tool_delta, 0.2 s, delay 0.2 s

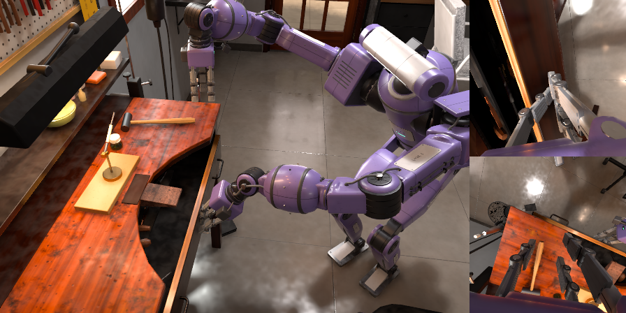R -107 669 1109, -1 100 0, 6 0 -100, 52. L -110 949 795, -63 77 9, 77 63 -11, 16. Camera 1668, 0 65 76, 100 0 0

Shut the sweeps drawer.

R499500501500500500500 L501486510502500500498
